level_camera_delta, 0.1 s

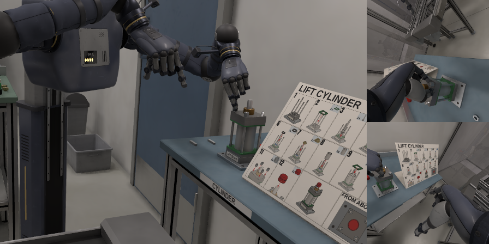R -31 173 1032, 15 97 21, 81 0 -59, 72, tips 15 -12 123, 15 106 124, 6 44 74, -10 40 66, -21 39 60. L 176 256 1196, 34 94 -4, 14 -1 99, 7, tips 16 -32 124, 15 -64 126, 7 -45 62, -10 -42 56, -22 -41 51. Base. Camera 427, 2 26 97, 100 -9 0

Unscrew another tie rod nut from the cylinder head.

R500500500500500500499t500500500i500500500m500500501r500500500l500500501 L500498500499551501499t500500500i500501500m500500500r500500500l500500500 B500500500
